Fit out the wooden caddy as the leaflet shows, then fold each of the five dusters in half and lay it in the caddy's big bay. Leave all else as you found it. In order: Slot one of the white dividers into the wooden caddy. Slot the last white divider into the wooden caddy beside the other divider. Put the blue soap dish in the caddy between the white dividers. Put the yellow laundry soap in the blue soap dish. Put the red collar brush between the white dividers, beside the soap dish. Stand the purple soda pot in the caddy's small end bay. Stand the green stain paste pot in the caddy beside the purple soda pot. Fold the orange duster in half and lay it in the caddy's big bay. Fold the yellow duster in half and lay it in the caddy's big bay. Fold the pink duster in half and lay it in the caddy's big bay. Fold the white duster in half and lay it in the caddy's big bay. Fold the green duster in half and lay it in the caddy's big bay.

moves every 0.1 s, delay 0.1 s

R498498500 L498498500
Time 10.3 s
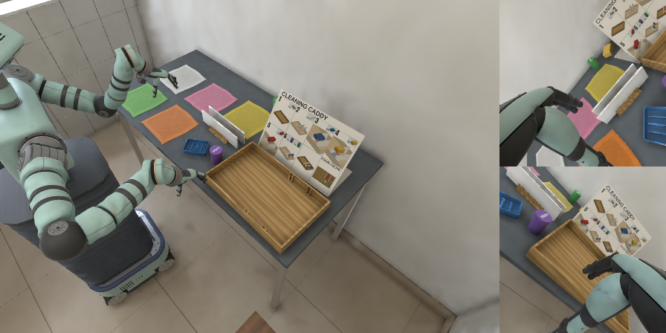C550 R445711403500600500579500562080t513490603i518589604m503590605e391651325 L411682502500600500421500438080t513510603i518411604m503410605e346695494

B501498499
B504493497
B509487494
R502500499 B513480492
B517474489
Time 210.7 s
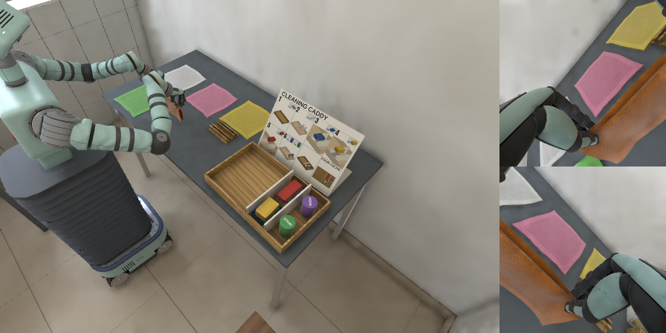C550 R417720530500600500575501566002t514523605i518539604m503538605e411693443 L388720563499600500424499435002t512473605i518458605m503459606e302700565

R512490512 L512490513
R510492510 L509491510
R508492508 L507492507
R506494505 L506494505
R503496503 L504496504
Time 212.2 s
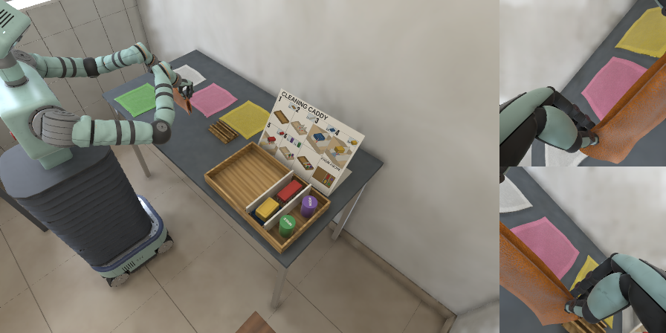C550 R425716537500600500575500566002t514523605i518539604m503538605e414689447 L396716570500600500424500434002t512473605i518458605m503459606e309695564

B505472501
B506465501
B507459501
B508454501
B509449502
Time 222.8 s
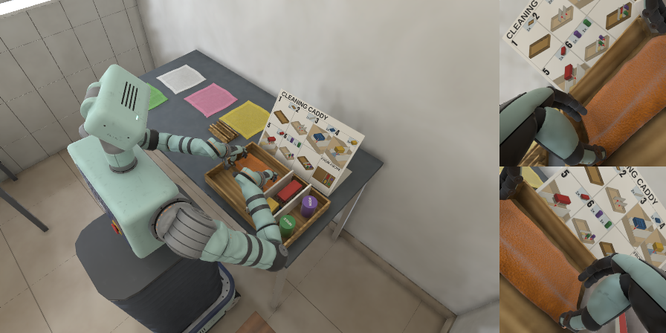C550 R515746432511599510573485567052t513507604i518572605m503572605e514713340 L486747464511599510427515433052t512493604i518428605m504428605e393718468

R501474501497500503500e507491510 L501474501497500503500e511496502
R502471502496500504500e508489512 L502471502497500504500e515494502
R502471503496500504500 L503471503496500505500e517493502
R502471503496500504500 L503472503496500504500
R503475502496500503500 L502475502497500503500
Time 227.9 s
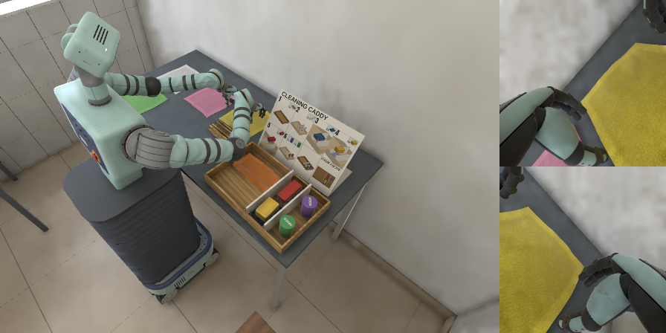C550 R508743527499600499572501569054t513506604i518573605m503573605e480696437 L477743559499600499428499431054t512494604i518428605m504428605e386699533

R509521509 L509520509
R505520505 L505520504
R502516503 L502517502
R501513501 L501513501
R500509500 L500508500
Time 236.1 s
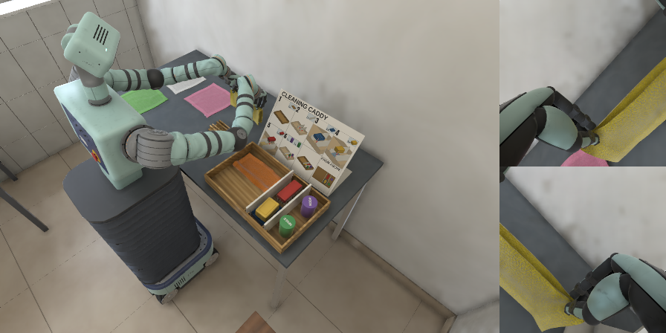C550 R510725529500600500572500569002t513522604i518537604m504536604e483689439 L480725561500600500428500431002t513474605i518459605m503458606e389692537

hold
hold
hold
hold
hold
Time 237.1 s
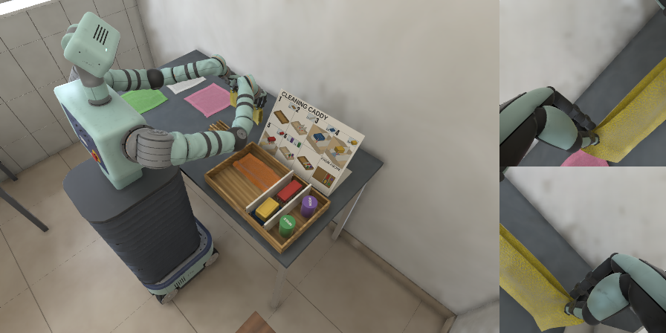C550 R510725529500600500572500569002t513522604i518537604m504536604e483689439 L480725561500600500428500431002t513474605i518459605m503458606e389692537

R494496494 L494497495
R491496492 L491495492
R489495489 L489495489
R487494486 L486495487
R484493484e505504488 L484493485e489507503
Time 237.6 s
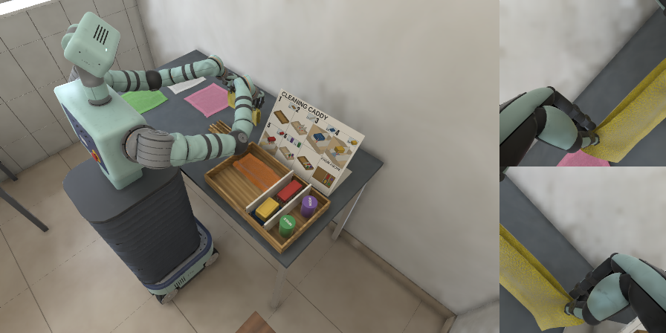C550 R506724525500600500572500569002t513522604i518537604m504536604e484692434 L476723557500600500428500431002t513474605i518459605m503458606e384696537

R481493482 L481493482e488507503
R480493480 L479493480
R477493478 L477492478
R476491477 L476492477
R477491478 L477492479
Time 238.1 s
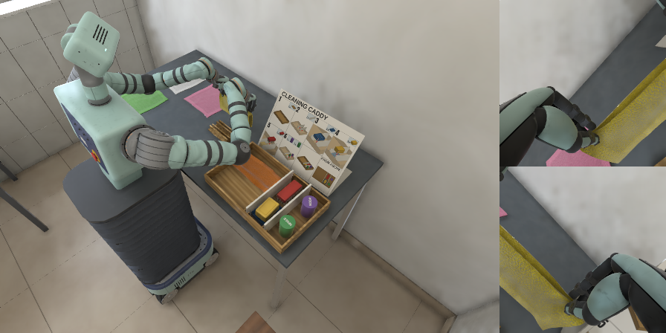C550 R495720515501600501572499569002t513522604i518537604m504536604e486696426 L464720547501600500428501431002t513474605i518459605m503458606e376702538

R480493480 L479492480
R482493482 L482493482
R484494484 L485494485
R487495487 L487495487
R489496490 L489495489
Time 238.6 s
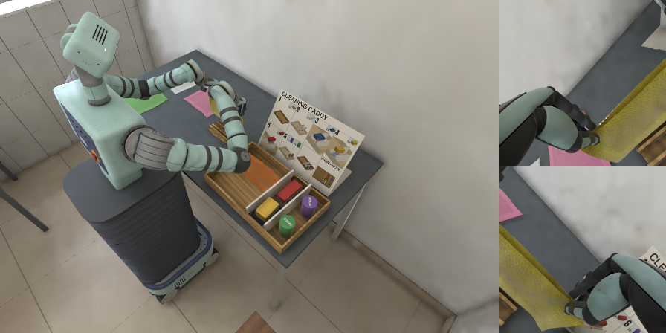C550 R485717505500600501572499569002t513522604i518537604m504536604e486699421 L454717537501600500428501431002t513474605i518459605m503458606e372707536

R491496492 L491497492
R494497494 L494498495
R497498497 L496497497
L498498499
R499498499
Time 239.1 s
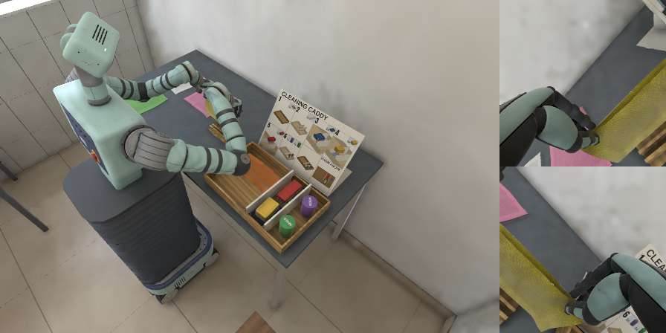C550 R482716502500600500572500569002t513522604i518537604m504536604e486700420 L451716534500600500428500431002t513474605i518459605m503458606e371708535

hold
L499498499
hold
hold
B497496500
B491489500
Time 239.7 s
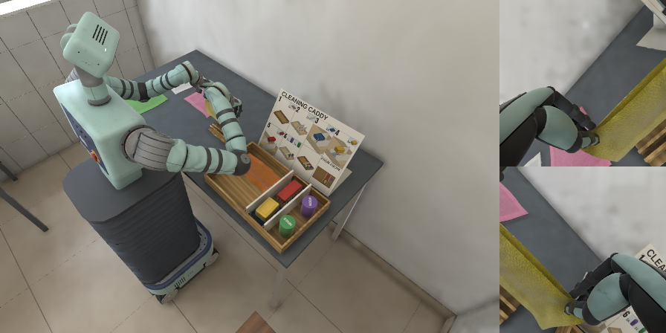C550 R482716502500600500572500569002t513522604i518537604m504536604e486700419 L451716534500600500428500431002t513474605i518459605m503458606e372708534

B485481500
B479474499
B474467499
B469460499
B465455499
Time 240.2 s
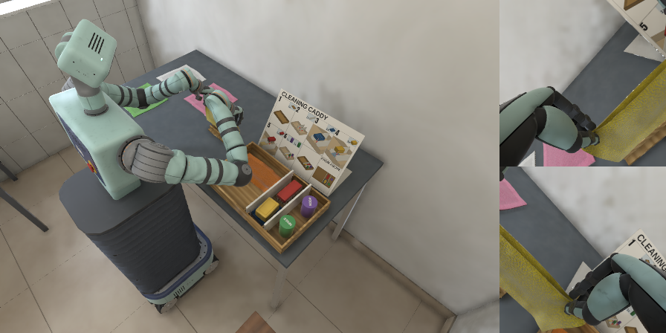C550 R483716484500600500573500569002t513522604i518537604m504536604e488700398 L453716516500600500428500431002t513474605i518459605m503458606e374708514

B462452499
B460449498
B459448498
B459448499
B461450499
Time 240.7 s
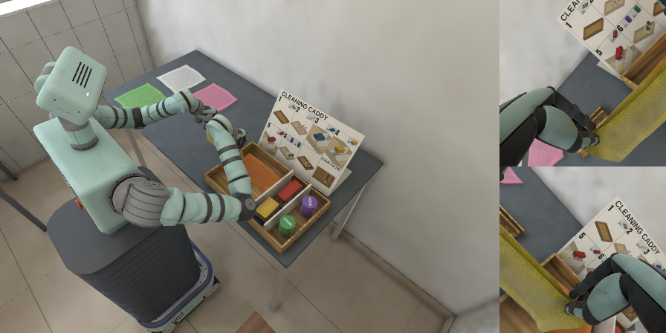C550 R487716448500600500573500568002t513522604i518537604m504536604e491700362 L457716480500600500427500431002t513474605i518459605m503458606e377708479

B463453499
B467458499
B471464499
B476470499
B482477499
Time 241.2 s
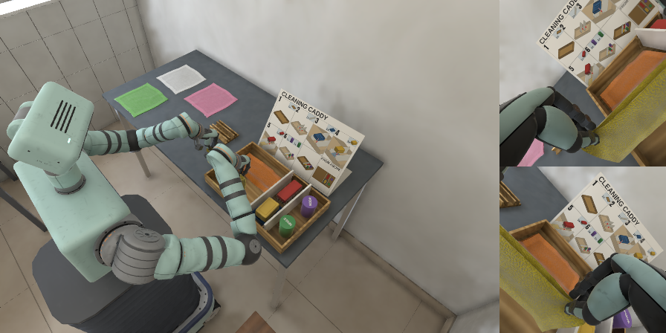C550 R490716418500600500573500568002t513522604i518537604m504536604e494700334 L460716450500600500427500432002t513474605i518459605m503458606e380708451

B489485499
B495493500
hold
hold
hold
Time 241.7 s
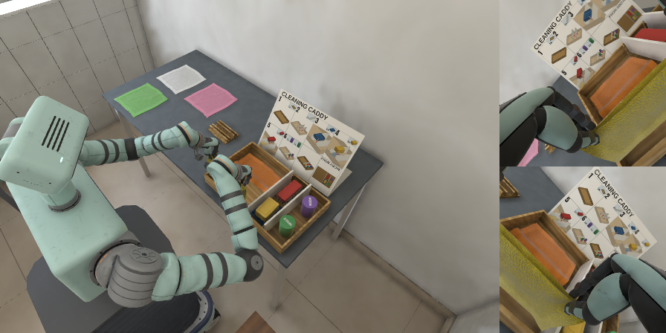C550 R491716411500600500573500568002t513522604i518537604m504536604e494700329 L461716444500600500427500432002t513474605i518459605m503458606e381708446

hold
hold
hold
hold
hold
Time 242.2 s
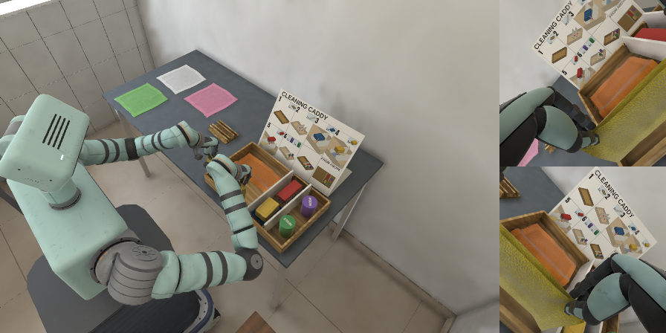C550 R491716411500600500573500568002t513522604i518537604m504536604e494700329 L461716443500600500427500432002t513474605i518459605m503458606e381708446

hold
hold
R500501499 L500501499
R502504499 L502504500
R503507500 L503507501
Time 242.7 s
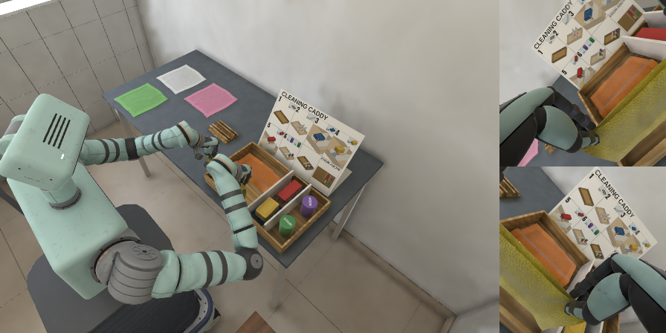C550 R491717411500600500573500568002t513522604i518537604m504536604e494700328 L461717443500600500427500432002t513474605i518459605m503458606e381708446

R503510501 L503510501
R503512501 L504513501
R504514500 L504515501
R501516498 L501516499
R498517497 L498516497500501500500
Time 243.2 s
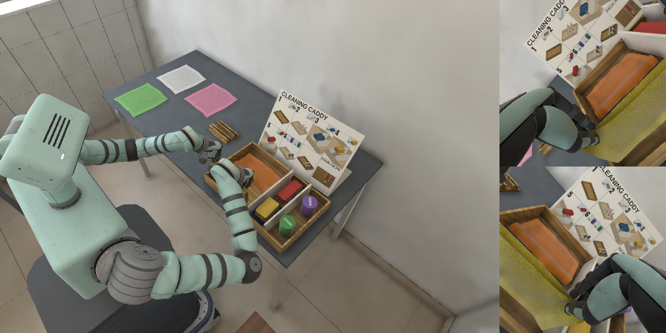C550 R493724412500600500573500568002t513522604i518537604m504536604e493703326 L464724444500600500427500432002t513474605i518459605m503458606e379710445

R496516497 L496516496
R496516497500501500500 L496516497
R499515499 L498516499
R502514501 L501515502
R505513504 L505512505
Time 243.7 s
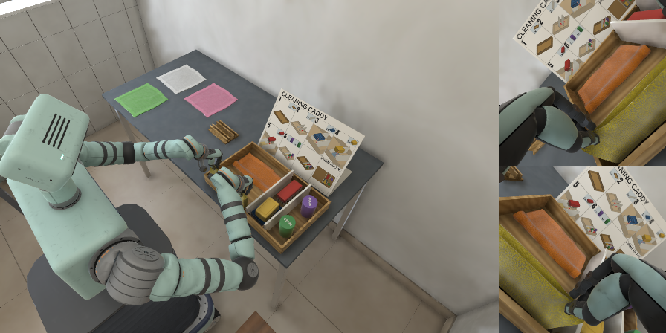C550 R493734411500600500574500567002t513522604i518537604m504536604e490706324 L463734443500600500426500432002t513474605i518459605m503458606e376712444

R507510507500500501500 L508510507499500500500
R509509508499500501500 L509509508499500501500
R509509508 L508508509
R508508508499499501500 L508508509499500500500
R509508508 L508509508499500501500
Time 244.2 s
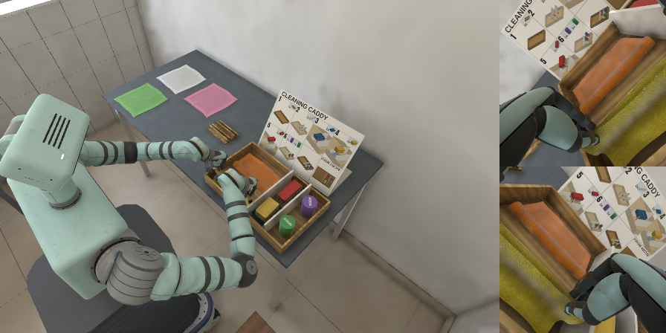C550 R497741415498600498574502567002t513522604i518537604m504536604e490706327 L468741448498600499426498432002t513474605i518459605m503458606e379711444

R509508508500500501500 L509509508499500501500
R509508508499500501500 L509508509499500501500
R509509508499500501500 L508508508499500501500
R508508508499500501500 L508508508499500501500
R507508507499500501500 L507508507499500501500
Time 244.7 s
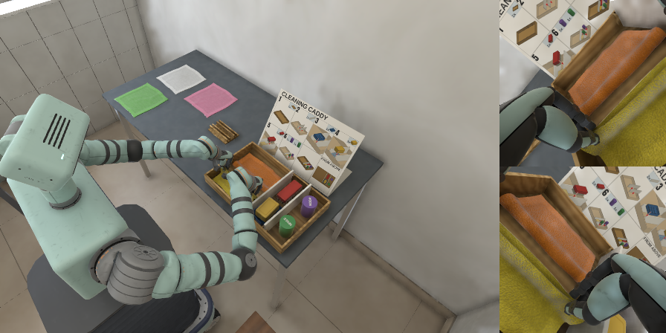C550 R503747420496600496573506568002t513522604i518537604m504536604e489704332 L473747453496600496427494432002t513474605i518460605m503458606e384708444

R506507506499500501500 L506507507499500501500
R506506505499500501500 L506506506
R506507505 L505507505499500500500
R505507505500500501500 L505507505499500501500
R505506505499500501500 L505506505t504465484
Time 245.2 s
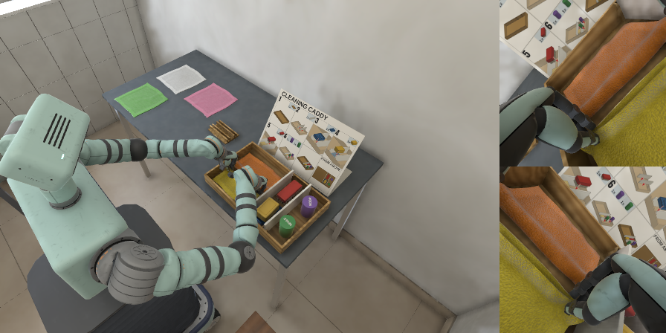C550 R507752424494600494573509567002t513522604i518537604m504536604e488703336 L477752456493600494427491433002t513474605i518460605m503458606e388706443

R504504504 L504504504
R502503502 L502503503499500500500
R501501501500500500500 L500501501
L499499500500500500500
R499498499
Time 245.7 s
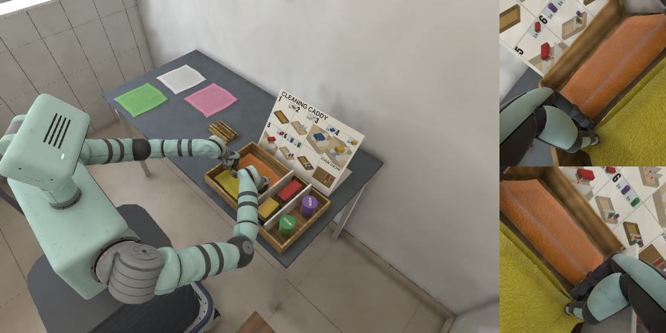C550 R509754426492599493573511567002t513522604i518537604m504536604e488703339 L479754458493599493427490433002t513474605i518460605m503458606e390705442

hold
Lt503466484
Rt502525492i498490494m500498497 Lt502473489i498513493m501507495
Rt501514497i500505500m500509500 Lt501488496i499499499m500497499
Rt500505500i500513502m500512501 L499498499t500499499i500489501m500490500
Rt500503500i500515502m501514501 Lt500501499i500486501m500490499
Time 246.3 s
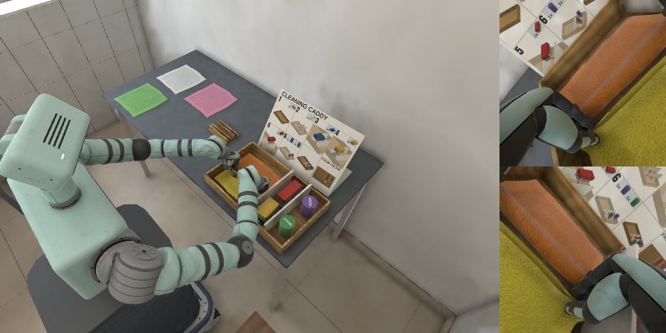C550 R509754426493599493573510567005t513524604i518542605m503542605e488703339 L479754458493599493427490433005t513473605i518456605m503455606e390705442

Ri499512500m501511500 Li500490499m501491499
Rt499501500m500507500 Lm501496500
Ri500501499m500502500 Li500500499m500499500
Ri500499500m499499500 Li500502500m500501500
Rt500502500i500501500m499500500 Lt500495499i500501500
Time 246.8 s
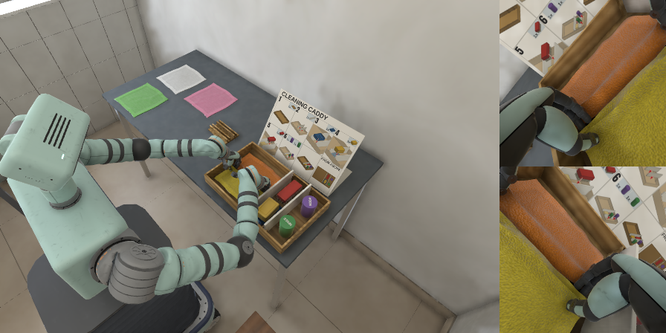C550 R509754426493599493573510567015t512526604i518555605m504554605e488703338 L479754458493599493427490433016t513474604i518446605m504446605e390705442

Rt501507499i500498500m500499500 Lt501489497i500504499m500502499
Rt501511497i500495499m500498499 Lt501484495i500507497m500504498
Rt501510497m500497499 Lt501488496
Rt500506498 Lt501492498i499504499
Rt500502500i500499500m500499500 Lt500494498m500502500
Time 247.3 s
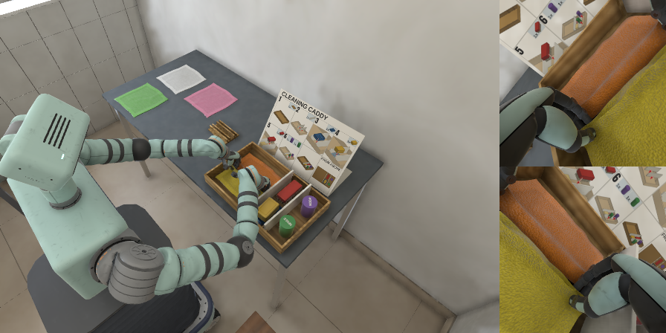C550 R509754426493599493573510567006t513533603i518552605m503552604e488703338 L479754458493599493427490433005t513466603i518449604m504448604e390705442

R499497499t500499500i500501500m501500500 Lt500496499i500502500m500501500
R499494499t500492501i500506501m500506501 L499494499t500506501i500495501m500495501
R499490499501500499500t499480502i500515501m500515501 L499489499501500499500t500519502i501485501m500485501
R499484499t500475501i500519500m500516501 L499484500t499526502i500480501m500485501
R499480499501500499500t500480500m500515500e506493499 L499481499501500499500t500522501m500485500e500494506
R499479499501500499500 L499478499502500499500i500491500m500491500
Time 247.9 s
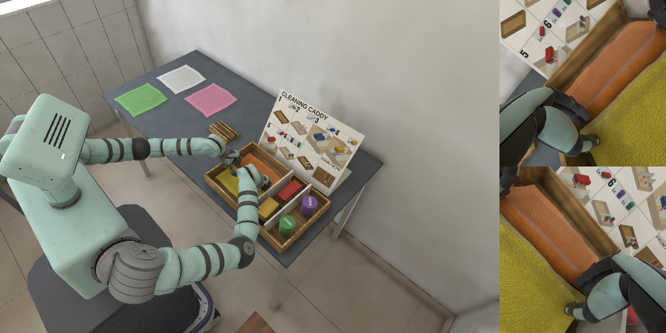C550 R508749426493600494573509567041t513513605i518568606m503566606e489701337 L479749458494600494427491433039t513485605i518433606m503434606e389704444

R499477499502500498500i500503500 L498476499502500499500
R498473498502500498500 L498473498501500498500
R497470497502500498500 L497471497502500498500
R497470498502500498500 L497470497502500498500
R497472498501500498500 L497472497502500498500
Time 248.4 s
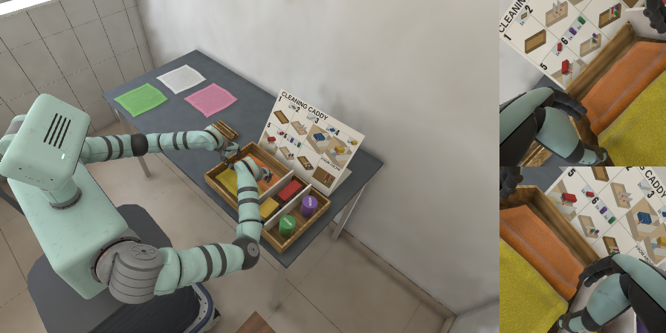C550 R508736425497600498574504568054t513506604i518573605m503573605e492698335 L478736458497600498426496432053t513493605i518427605m503428606e388702447

R498476498501500498500 L497476498502500498500
R498481498501500499500 L498481499
R498486498501500499500 L498486498
R498490499 L499490498501500499500
L499495499
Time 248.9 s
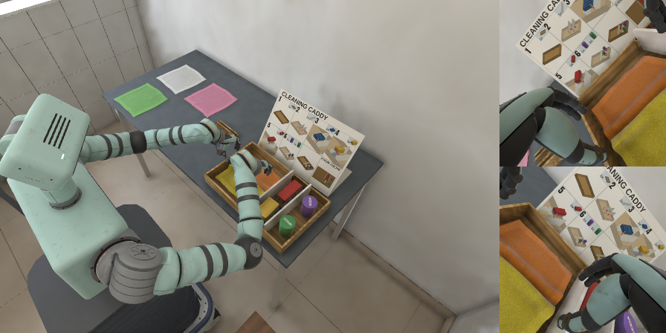C550 R507725424500600500574500568054t513506604i518573605m503573605e494696335 L477725457500600500426500432053t513493605i518427605m503428606e388701448

L499498500500500500500
R499498499
hold
hold
B502504500
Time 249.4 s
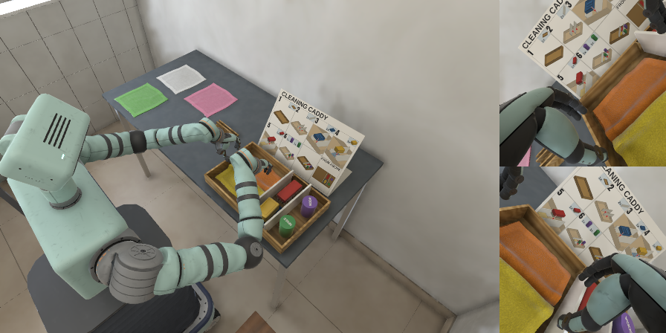C550 R507725425500600500574500568054t513506604i518573605m503573605e494696335 L478725457500600500426500432053t513493605i518427605m503428606e388701448

B504511500
B506518500
B509525501
B512532501
B514537500
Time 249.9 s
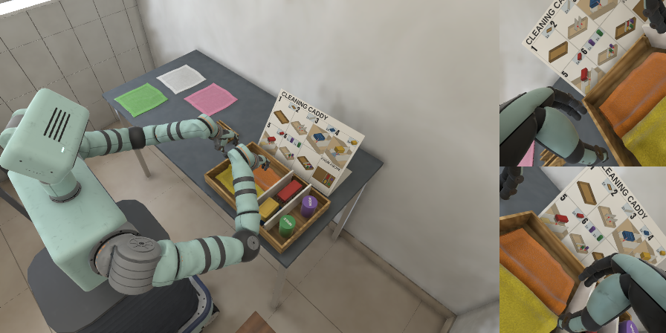C550 R503725433500600500573500568054t513506604i518573605m503573605e489696347 L474725466500600500426500432053t513493605i518427605m503428606e383701459

B515543500
B517548501
B519552501
B520556501
L498499501 B522560501
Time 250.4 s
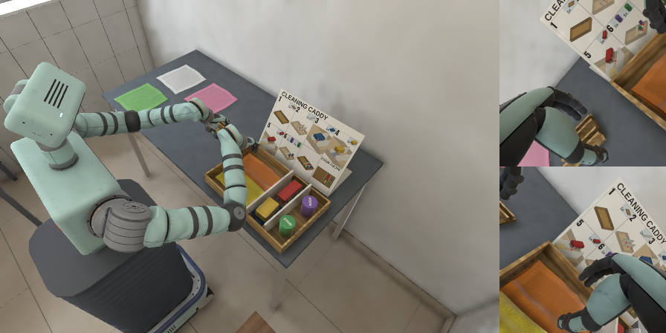C550 R492725459500600500573500568054t513506604i518573605m503573605e478696374 L463725491500600500427500432053t513493605i518427605m503428606e372701486

B523563501
B523564501
B524565502
B524566502
B524566501
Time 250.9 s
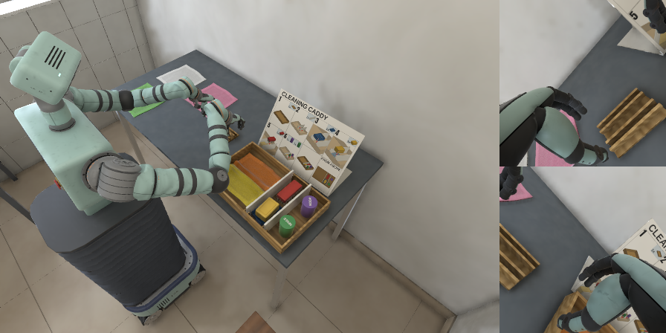C550 R477725495500600500573500568054t513506604i518573605m503573605e463696409 L447725527500600500427500432053t513493605i518427605m503428606e356701521

B524565501
B523564501
B522561501
B521557501
B520554501
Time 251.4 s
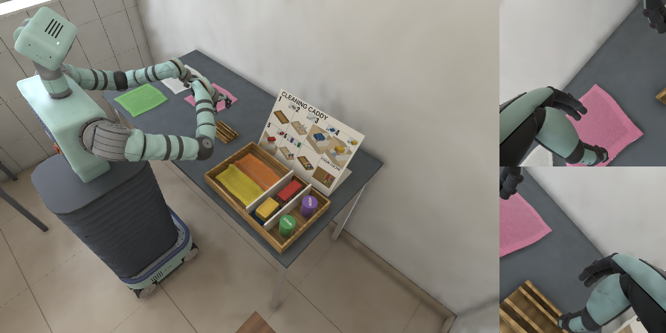C550 R461725530500600500573500569054t513506604i518573605m503573605e448696444 L431725562500600500427500431053t513493605i518427605m503428606e341701555

B518550501
B516544501
B514539501
B512534500
B510527500
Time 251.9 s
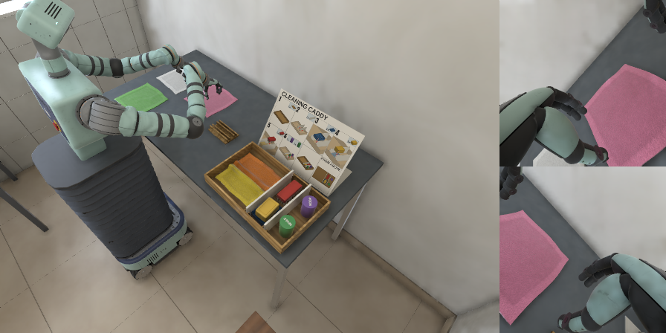C550 R450725555500600500572500569054t513506604i518573605m503573605e438696467 L420725587500600500427500431053t513493605i518427605m503428606e330701578

B508520500
B505514500
B502507500
hold
hold
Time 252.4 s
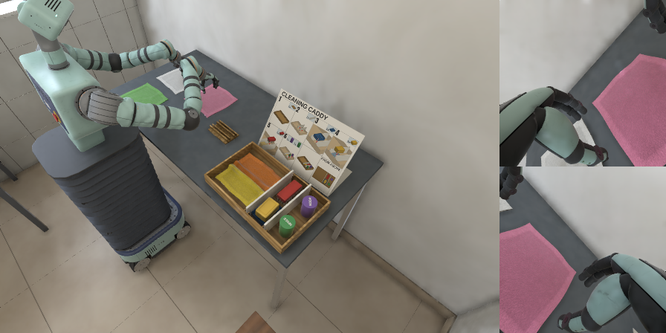C550 R447725563500600500572500569054t513506604i518573605m503573605e435696473 L416725595500600500427500431053t513493605i518427605m503428606e327701584

hold
hold
hold
hold
hold
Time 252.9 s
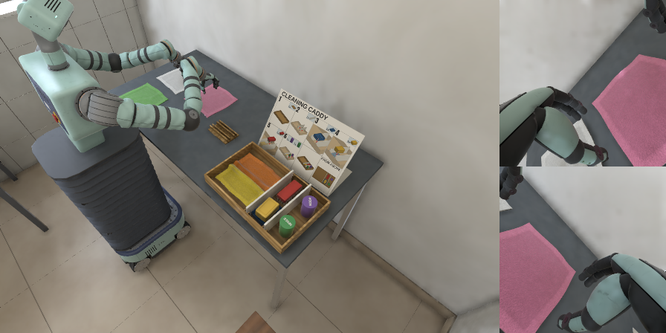C550 R447725563500600500572500569054t513506604i518573605m503573605e435696473 L417725595500600500427500431053t513493605i518427605m503428606e327701584

hold
R501502500 L501502500
R502507502 L502507502
R504512503 L504512503
R506516504 L506516505
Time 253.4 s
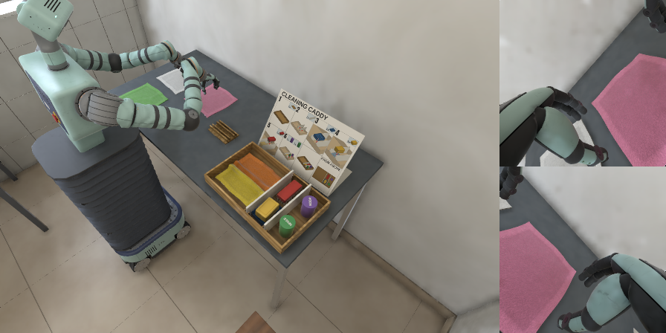C550 R448727563500600500572500569054t513506604i518573605m503573605e435697474 L418727595500600500427500431053t513493605i518427605m503428606e328701584

R508521506 L508521506
R509526507 L510525507
R510529508 L511529508
R511530509 L511530508
R511528508501501499500 L510527508
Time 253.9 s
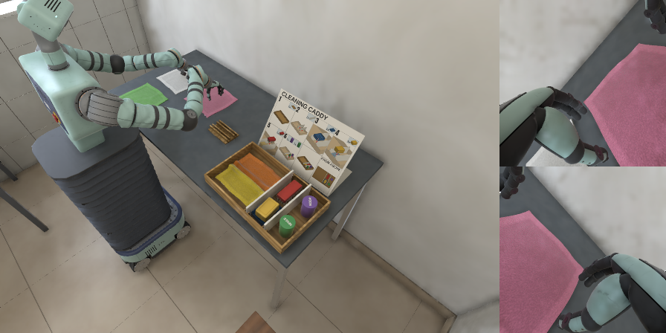C550 R454742568500600499573501569054t513506604i518573605m503573605e431699478 L423742600500600500427500431053t513493605i518427605m503427606e332701580

R509523506 L509523507500501499500
R506518505 L507518505
R505514503 L505514503
R503510502 L502510502
R501506501 L501507500
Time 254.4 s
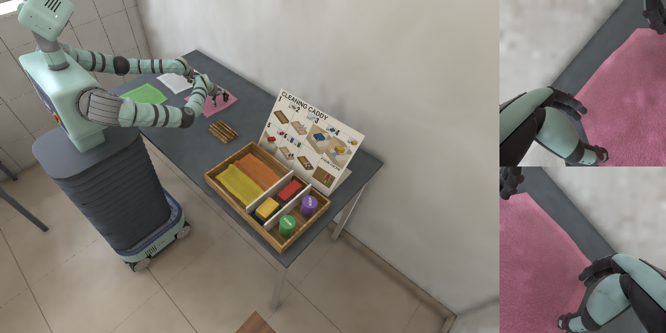C550 R458754571500600500573500568054t513506604i518573605m503573605e428700482 L428754603500600500427500432053t513493605i518427605m503427606e337700577

R499505500 L500505500
R499505499500500500500 L499504500
R499504499 L498504499
R499503499 L498504499
R499501499
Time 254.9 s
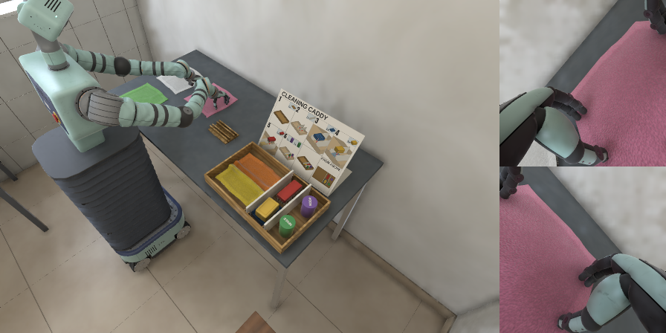C550 R458758571500600500573500568054t513506604i518573605m503573605e426700483 L428758603500600500427500432053t513493605i518427605m503427606e338701575

hold
hold
Rt500504500i500497500m500497500 Lt499498500i500502500m500503500
Rt500506500i500495500m500495500 Lt500495500i500505500m500505500
hold
Rt500505500i500495500m500495500 Li500505500m500505500
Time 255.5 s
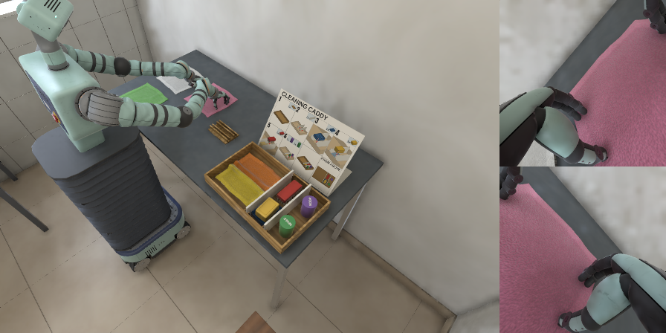C550 R458758571500600500573500568049t513509604i518570605m503571605e426700483 L428758603500600500427500432049t513491605i518430605m503429606e338701575

Rt500505500i500495500m500495500 L499499499t500496500i500505500m500505500
Ri500495500m500495500 Li500505500m500505500
Rt500504500i500495500m500495500 Lt500496500i500505500m500506500
Rt500504500i500495500m500495500 Lt500496500i500505500m500506500
Rt500504500i500495500m500495500 Lt500496500i500506500m500506500
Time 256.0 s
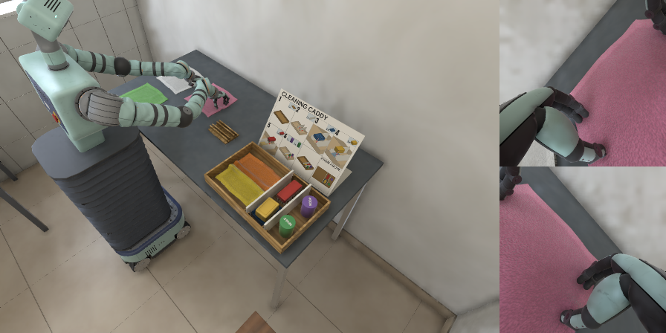C550 R458758571500600500573500568041t513512605i518565606m503566606e426700483 L428758603500600500427500432041t513488605i518436606m503435606e338701575

Rt500504500i500494500m500494500 Lt500495500i500506500m500506500
Rt500505500i500494500m500494500 Li500506500m500506500
Ri500494500m500494500 Lt500495499i500506499m500507499
Rt500505500i500493500m500494500 Lt500495499i500507499m500507499
Rt500505500i500493500m500494500 Lt500494499i500506499m500507499
